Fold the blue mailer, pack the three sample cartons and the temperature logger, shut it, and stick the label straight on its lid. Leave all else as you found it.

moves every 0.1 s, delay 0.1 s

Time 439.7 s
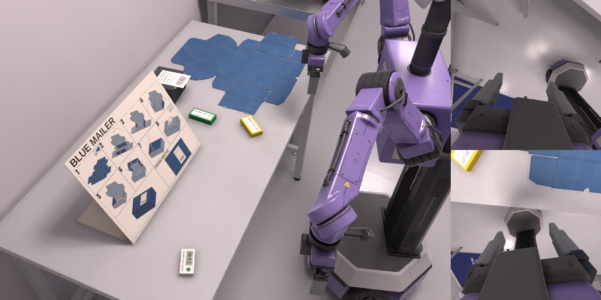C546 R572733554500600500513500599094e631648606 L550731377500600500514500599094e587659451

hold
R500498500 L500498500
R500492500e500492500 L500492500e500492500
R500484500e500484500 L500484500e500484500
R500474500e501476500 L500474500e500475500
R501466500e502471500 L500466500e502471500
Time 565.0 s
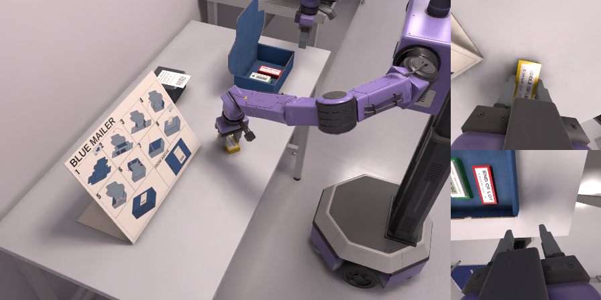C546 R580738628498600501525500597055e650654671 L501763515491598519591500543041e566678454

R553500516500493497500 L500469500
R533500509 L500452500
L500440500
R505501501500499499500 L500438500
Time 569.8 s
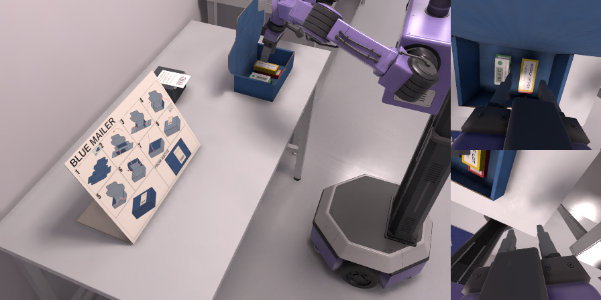C546 R574729648510598485471517594046e649660673 L538738609483598511550499587055e565658525

R441464516487466515500e469510490 L488449445502535496500
R442461513487467518500e469511489 L487452440503537497500
R443458509489467521500 L488454439504538497500
R444456506490467524500 L487454438505538498500e493504424
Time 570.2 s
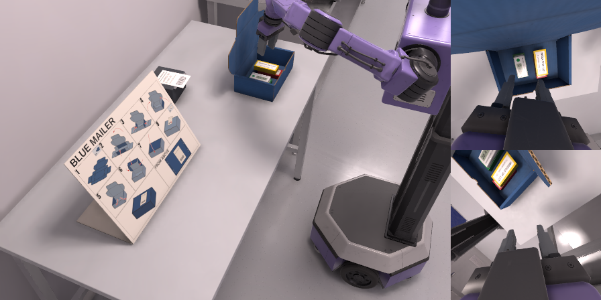C546 R557718652502596473438522575046e640663670 L534723593491598518577495563046e560654503

R447456503492468525500 L487455437505538499500e497509427
R450460499494470525500 L486456437506538500500
R458478493496476522500 L484456437507538500500
R466496488497482517500 L480458442508538501500
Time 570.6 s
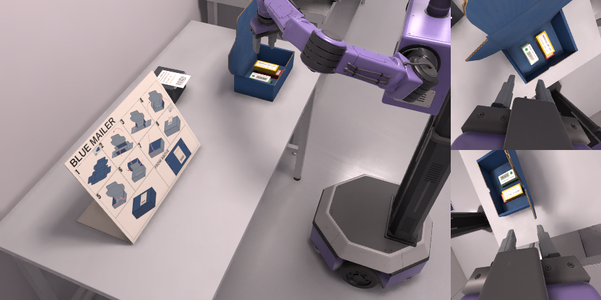C546 R541706653489593464414509550046e631664665 L530710574500597526595492529046e560656481

R478507489498489511500 L467465459508538501500
L452475480509538502500e492518506
R494504497500498503500 L439488503510537503500e485521536
L435500520511536504500e482524558
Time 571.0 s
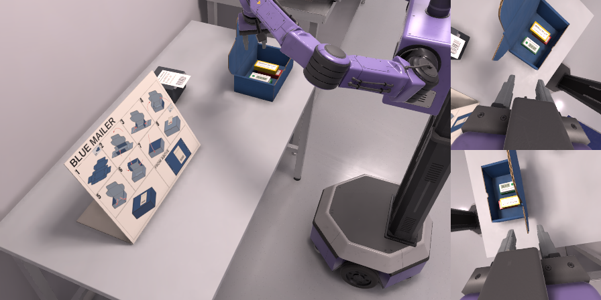C546 R536708650484591461409501541046e628667663 L518700565510594533599493489046e559661478

L444517530510530504500e485527565
L457530532509524504500
L475529525506515503500
R501499500 L487520515
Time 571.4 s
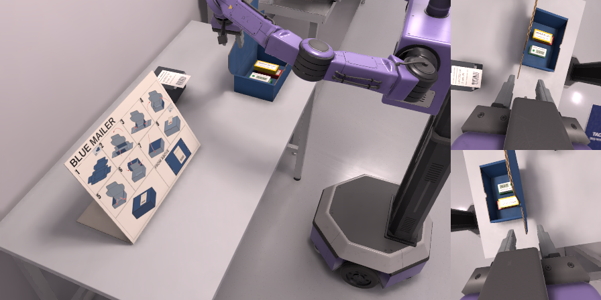C546 R536708650483591461409501541046e628667663 L504706574518591537592498461046e555668497

hold
hold
hold
hold
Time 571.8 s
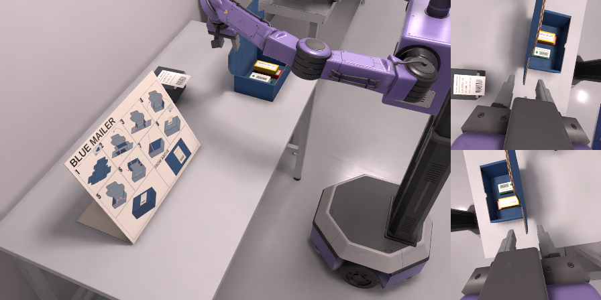C546 R536708650483591461409501541046e628667663 L502708575518591538591499459046e555670499

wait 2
R500503498 L501503501
R499508496 L502508504
R497520491 L504519508
R495530487500500500474 L506530513500500499474
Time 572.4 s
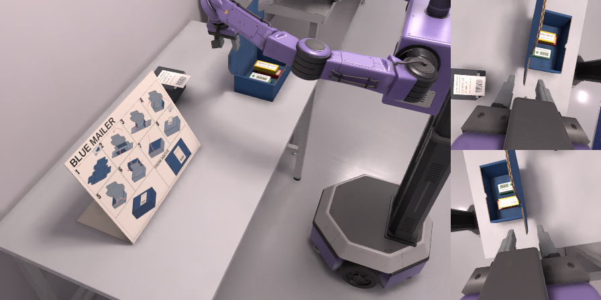C546 R536709649483591461409501541046e628667663 L503709576518591538591500459046e555671499

R493537485 L507537516
R493536485500500500474 L507537516500500500460
R495527489 L505527511500500500480
hold
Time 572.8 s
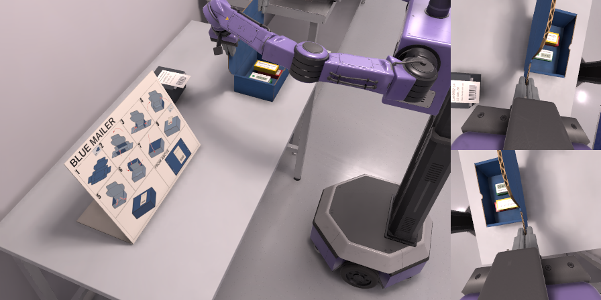C546 R534717646483591461409500541002e627670663 L504718579518591539591500459002e554673500

hold
R493519494499502498500 L500518509499499498500
R496518493499514498500e510502509 L503518508499487498500
R501516491499528498500e522497516 L507516505499472498500e500496469
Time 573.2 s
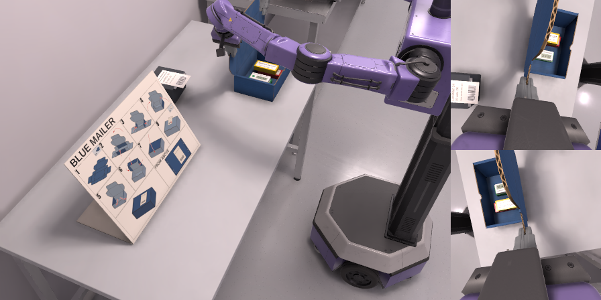C546 R535718645482591462410500543002e628670664 L505719580516591539592501460002e554674499

R504515490500540499500e530490519 L511514504499460499500e501490460
R505514488499546499500e529484515 L513513504499454499500e503485463
R504514487499549498500e523479509 L513513506499451498500e507479473
R503513486499550498500e515475501 L513513507499451497500e507475485
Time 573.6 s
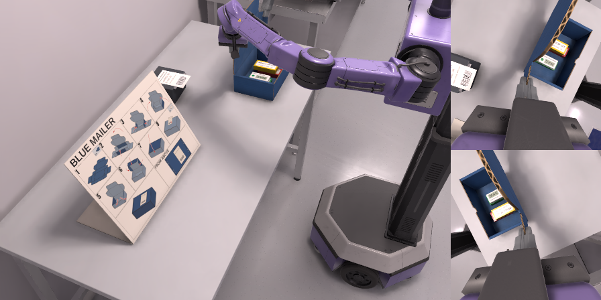C546 R537719643468590472433498574002e637666669 L508719579499590543600502499002e555669487

R502513485498550498500e507472494 L513512508499451497500e508471496
R501512485498550498500e499469487 L514512509499451497500e508469507
R500511485498549498500e491467480 L513511510499451497500e509467518
R498511486498549498500e483466472 L512510511499451496500e510467528
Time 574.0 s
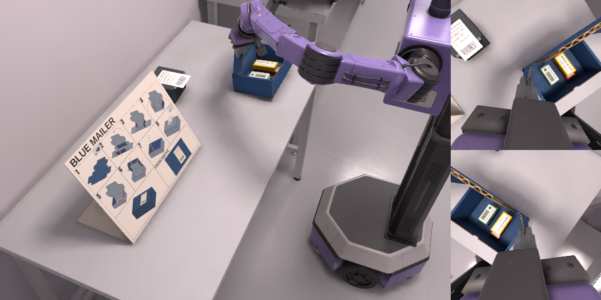C546 R538720639457590492479499598002e640656667 L511720581477590537587502549002e558659486

R496510487498549498500e477467465 L510510512499451496500e511468537
R495510488498550498500e473469459 L508510512499451497500e513471545
R493509489499550498500e469473453 L506509513499451497500e515475551
R492509491499548498500e468479452 L505508513499453498500e516481552
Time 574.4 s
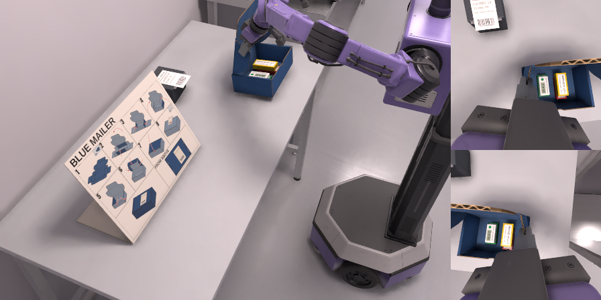C546 R538720635458590510524500597002e635648659 L514720584464590524557501582002e561651494

R493508494499536498500 L503508510499465498500
R495508499500519499500 L501508505499481498500
R499508506500493498500 L498508498499508498500
R502508511500470498500 L496507493499531498500
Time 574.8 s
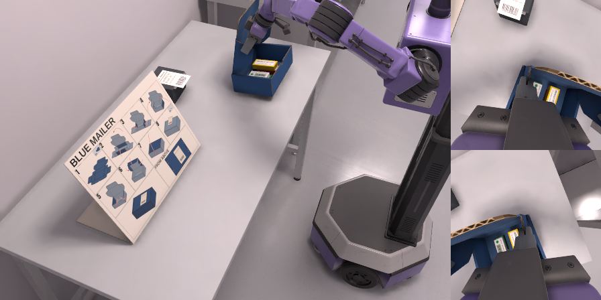C546 R537720632466590525561501580002e628642648 L516720587458590509520499598002e565646506

R503507515500453498500e526529548 L494507489499548498500e482525450
R503507517499445498500e529539553 L493507488499555498500e481535447
R501507517499442498500e525545548 L491507489499558498500e482542452
R499507517499443499524e519545538 L490507491500557498524e484543463
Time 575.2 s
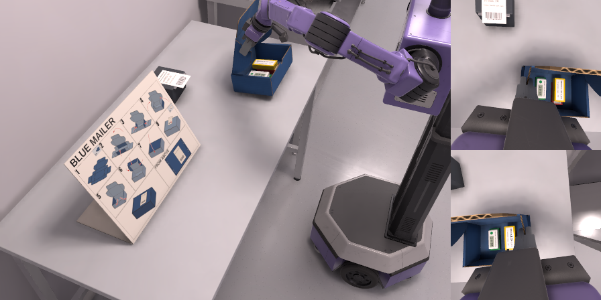C546 R538720635459591509520499598002e636650662 L514720583465590525560501580002e560654491

R497507513499457499500 L491507495500544498500
R497504510499474500500
hold
R503496501 L501496497
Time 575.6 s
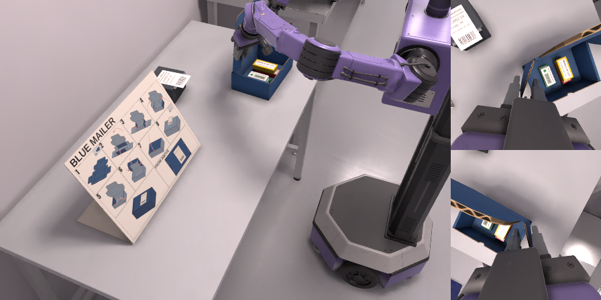C546 R537723639460591490476500597026e639659668 L511723582481591537589500546026e557662486

R509484501 L504484492
R513471504 L506471487
R517460505 L507460483
R518457506499498501497 L508457482502502499497e509488477
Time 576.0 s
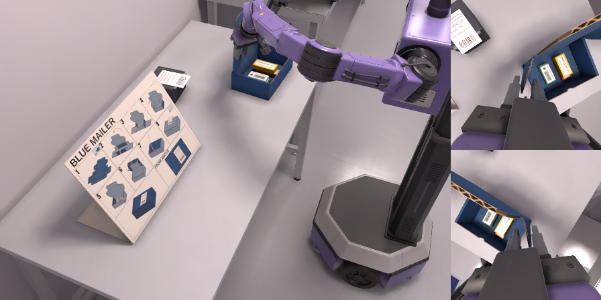C546 R539718640460591489474501597026e643656669 L512718580481591537589500545026e559659483

R507466512492490509500 L496465487512510499500e503509472
R493479519484480517500 L481479493523520499500e497533470
R479493527478472524500 L466494498532528500500e493553473
R474504531475468528500 L460504499538532501500
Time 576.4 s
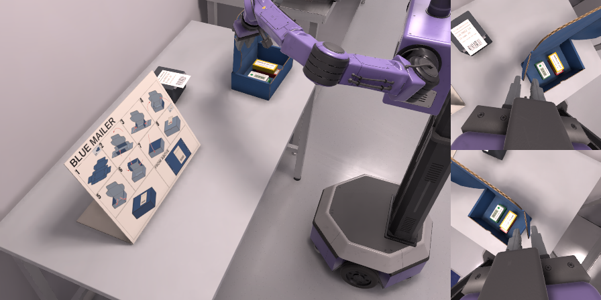C546 R542707643454585476463506593023e649662673 L512707576487586550594494534023e559664475

R480514527475468531500 L467514497540533501500
R490522520474468532500 L478522494541532502500
R498526512474469531500 L489527494541531501500
R500528506475470530515 L495528496540530501515
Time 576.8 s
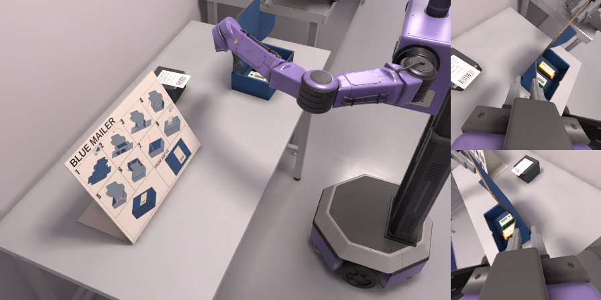C546 R536711650447560440432512572023e648679677 L502711575511560579599488496023e556684473

R499527501476472529500 L499527500537528501500
R498524497479475525500 L501524503533525501500
R498517496484482519500 L502518504524517501500
hold
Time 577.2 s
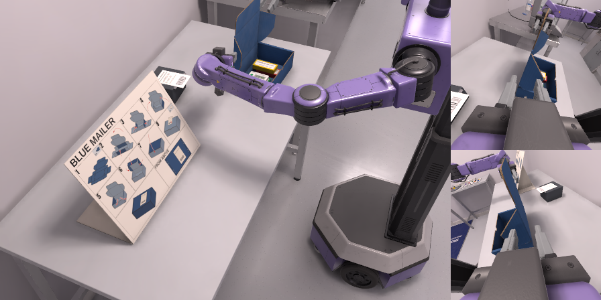C546 R536719651456529415412505547038e638693671 L501719575535529589593495464038e555697487

hold
R501501498
L502500500501501500500
hold
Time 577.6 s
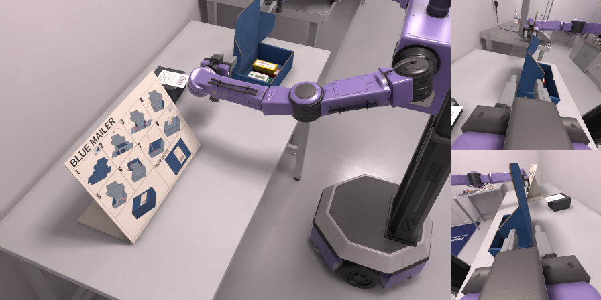C546 R536720650460521411409501541038e635695669 L502720576540521589591499459038e555699490

hold
hold
hold
hold
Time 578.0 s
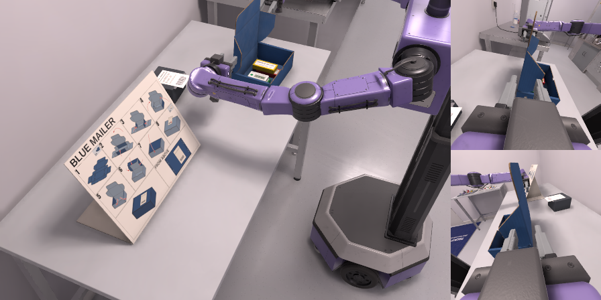C546 R536720650460521411409501541038e635696669 L502720576541521589591499459038e555699491

hold
L497500504500502501500
L493500508501504503500
R501500500500500500508 L492499512502505504508
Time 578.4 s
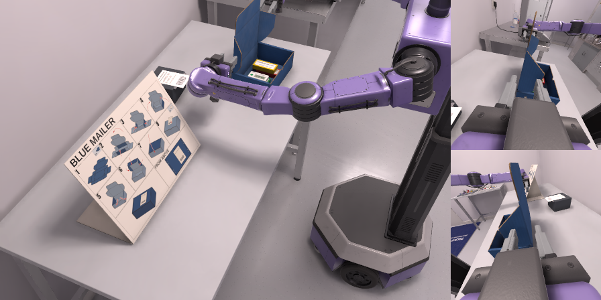C546 R536720650460521411409501541038e635696669 L502721576541521589591500458038e555699494

R502500496501503502500 L499500517
R503500491502505504510 L508501520501503502512
R502500484502506504500e524502513 L515501521
R499499477502504503504e516503508 L518500520500501501505
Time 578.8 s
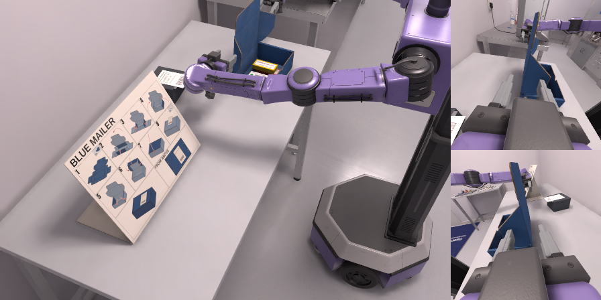C546 R536721649457521412410499544052e639696672 L502721581544521587589503454051e555698504

R495500474 L518500521
R492500474 L517501523
R490500474 L516501524
R489500475 L514501523
